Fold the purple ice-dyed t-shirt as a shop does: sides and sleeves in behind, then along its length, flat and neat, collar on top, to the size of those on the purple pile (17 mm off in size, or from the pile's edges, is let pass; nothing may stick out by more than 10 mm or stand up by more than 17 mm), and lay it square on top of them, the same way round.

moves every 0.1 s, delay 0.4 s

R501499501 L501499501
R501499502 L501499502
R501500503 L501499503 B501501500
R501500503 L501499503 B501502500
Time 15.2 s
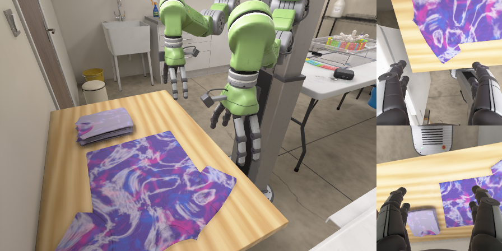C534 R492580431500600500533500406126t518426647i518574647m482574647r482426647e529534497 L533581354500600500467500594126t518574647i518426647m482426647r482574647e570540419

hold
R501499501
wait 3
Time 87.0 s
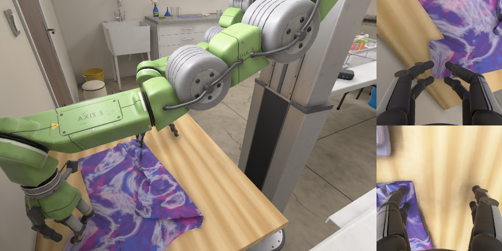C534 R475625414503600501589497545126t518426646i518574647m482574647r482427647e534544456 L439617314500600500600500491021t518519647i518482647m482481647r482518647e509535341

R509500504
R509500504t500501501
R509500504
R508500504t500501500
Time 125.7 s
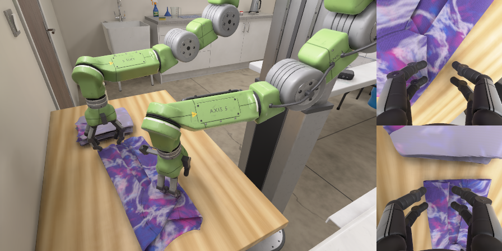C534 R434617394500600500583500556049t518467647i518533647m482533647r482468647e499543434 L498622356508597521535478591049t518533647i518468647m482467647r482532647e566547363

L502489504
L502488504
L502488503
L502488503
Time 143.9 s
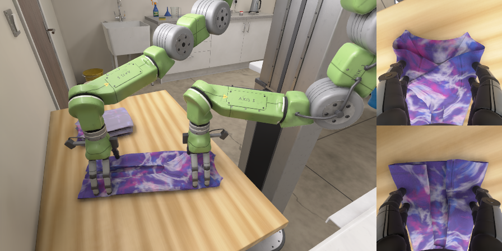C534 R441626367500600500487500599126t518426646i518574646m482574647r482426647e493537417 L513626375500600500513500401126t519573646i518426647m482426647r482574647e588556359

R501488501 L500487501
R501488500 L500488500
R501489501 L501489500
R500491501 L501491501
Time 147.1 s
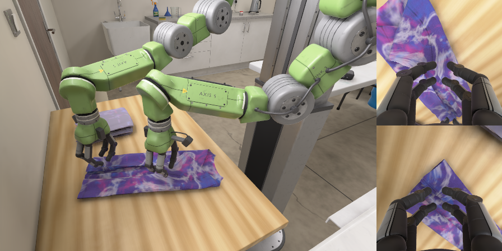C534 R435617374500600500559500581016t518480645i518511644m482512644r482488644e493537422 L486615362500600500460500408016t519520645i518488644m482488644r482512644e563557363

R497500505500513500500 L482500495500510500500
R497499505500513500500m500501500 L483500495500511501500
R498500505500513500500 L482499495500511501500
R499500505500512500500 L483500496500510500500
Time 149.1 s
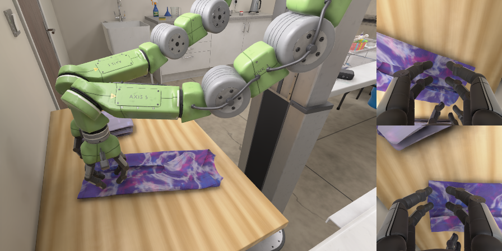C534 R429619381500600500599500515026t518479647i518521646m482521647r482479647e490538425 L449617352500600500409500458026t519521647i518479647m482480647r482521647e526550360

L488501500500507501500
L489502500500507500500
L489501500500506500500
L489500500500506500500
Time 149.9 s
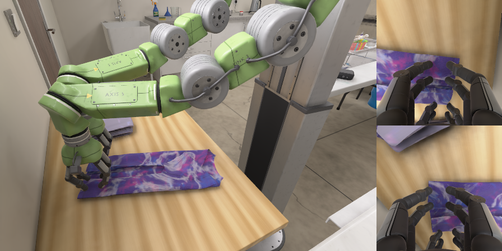C534 R429619381500600500599500513026t518479647i518521646m482521647r482479647e490538425 L437618351500600500402500478026t519521647i518479647m482479647r482521647e513543358

hold
hold
hold
hold
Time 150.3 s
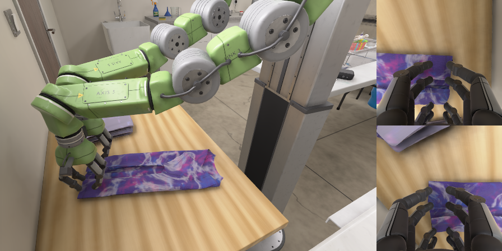C534 R429619381500600500599500513026t518479647i518521646m482521647r482479647e490538425 L433619351500600500401500486026t519521647i518479647m482479647r482521647e508540358

hold
R501501500 L501500500
R501502500 L500502500
R501503500 L501503500
R501504501 L501504500
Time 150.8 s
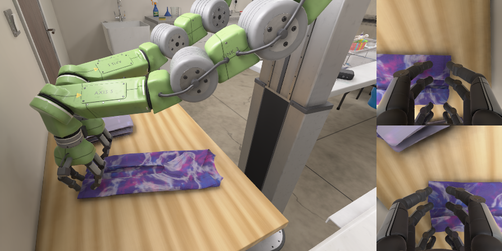C534 R429619381500600500599500513026t518479647i518521646m482521647r482479647e490538425 L433619351500600500401500487026t519521647i518479647m482479647r482521647e508540358

R502505501 L501504500
R502505501 L501504500
R502505500 L501504500
R501505500 L502505500
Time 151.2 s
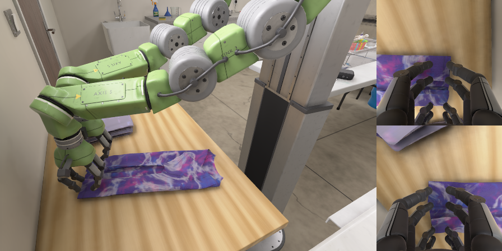C534 R428620381500600500599500513026t518479647i518521646m482521647r482479647e490538424 L432621351500600500401500487026t519521647i518479647m482479647r482521647e508539358

R502505500 L501505500
R502505500 L501505500
R502505501 L501504501
R501504501 L502504501
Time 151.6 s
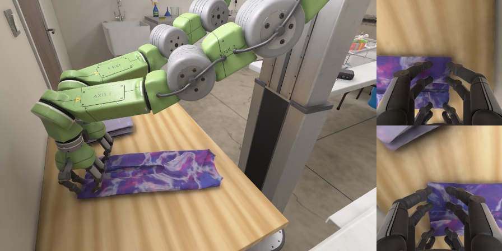C534 R429623381500600500599500513026t518479647i518521646m482521647r482479647e490538424 L432623351500600500401500487026t519521647i518479647m482480647r482521647e507539358

R501503501 L501503500
R501502500 L501503500
hold
Lr500502501
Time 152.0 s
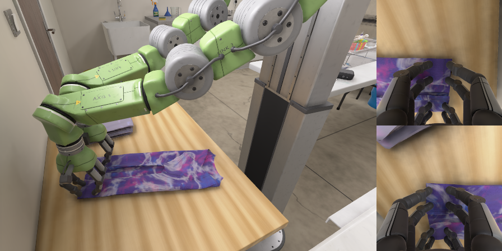C534 R429625381500600500599500513026t518479647i518521646m482521647r482479647e489539424 L432625351500600500401500487026t519521647i518479647m482479647r482521647e506538358

R501501501
hold
Rt500502500i500498500m500498500r500502500 Lt500498500i500502500m500502500r500500501
R503501501t500507498i500490497m500490497r500510497 L505502501t500493498i500509497m500510497r500492498
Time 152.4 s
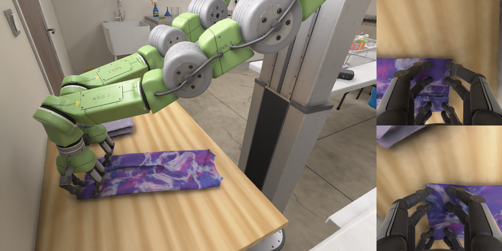C534 R429626381500600500599500513026t518479647i518521646m482521647r482479647e489539424 L432626351500600500401500487026t519521647i518479647m482479647r482520646e505537358

R505501501t500515495i500479492m500479492r500521492 L507502501t500486495i500520492m500520492r500482493
R506501501t500523490i500468484m500467484r500532484 L508502501t500478490i500531485m500532485r500469485
R506500501t500523488i500468482m500467481r500532482 L507501501t500477488i500532482m500533481r500468481
R506499501t500519490i500474485m500472484r500528484 L506500501t500480490i500526485m500528484r500472484
R505499501 L506500501
R504500501t500520490i500473484m500472483r500529483 L505500501i500526485
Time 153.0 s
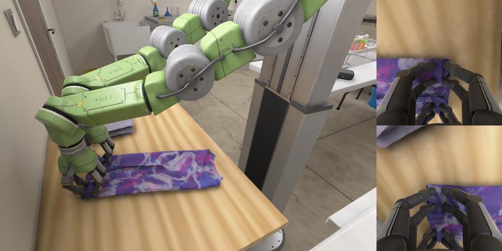C534 R430626381500600500599500513003t518489644i518508642m482508643r482491643e490539424 L433626351500600500401500487005t519511644i518491643m482491643r482509643e506539358

Rt500520489m500471482 Lt500480489i500527484m500529483r500471483
Ri500472483r500530482
Rt500521488m500470481 Li500528483
Lt500479489m500530482
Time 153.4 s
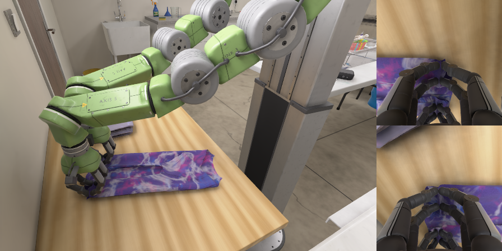C534 R432626381500600500599500513000t518491643i518506642m482507643r482492643e491541425 L435626351500600500401500487000t519509643i518493642m482492643r482508642e509541358

R502499501r500530481 Lr500470482
hold
R501498500 L502499501t500479488m500530481
Lt500478488i500529482
hold
L502500500
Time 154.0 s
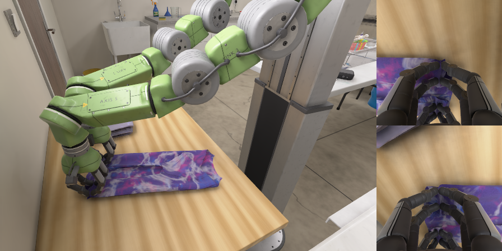C534 R432626381500600500599500513000t518491644i518506643m482507643r482493643e492541425 L435626351500600500401500487000t519509644i518493642m482493643r482508643e509541358

Lr500469481
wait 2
Lm500531481
hold
R502497501 L502497500
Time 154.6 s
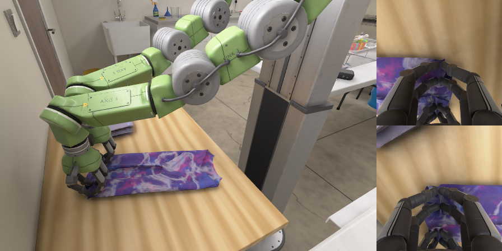C534 R432626381500600500599500513000t518491644i518506643m482507643r482493643e492541425 L435626351500600500401500487000t519509644i518493643m482492643r482508643e509541358

R504494501 L504494500
R505491501 L505491501
R506489501 L506488501
R506487501 L506486501m500531480
R507487501 L507487501
R507486501 L507487501
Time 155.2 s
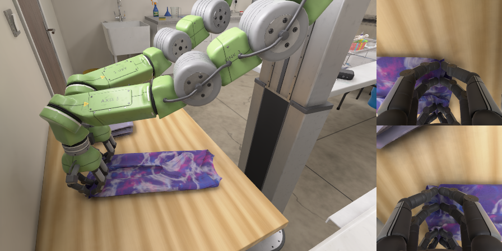C534 R433625381500600500599500513000t518491644i518506643m482507643r482493643e493541425 L436625351500600500401500487000t519509644i518493643m482493644r482508643e510542358

R507486501 L507486501
R508486501 L508485501
R509485501 L509485501
R510485502 L510485501
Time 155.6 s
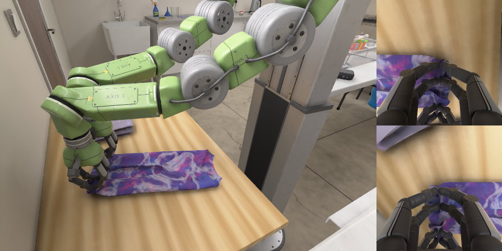C534 R435620381500600500599500513000t518491644i518506643m482507643r482493643e495541427 L438620352500600500401500487000t519509644i518493643m482493644r482508643e514544359

R510484502 L510484501
R511485502 L511484502
R512484501 L512484502
R513484502500500500500 L513484502
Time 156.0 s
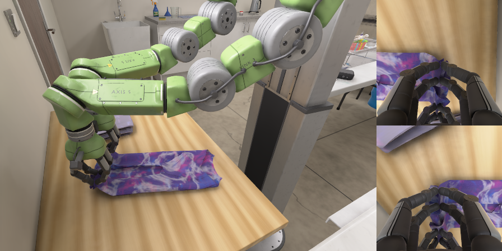C534 R438614382500600500599500513000t518491644i518506643m482507643r482493643e499541429 L441614352500600500401500487000t519509644i518493643m482493644r482508643e518546359

R514484502 L514484501e509504501
R515485502 L515485501e510505501
R516485501 L515485502
R516485502 L516485502
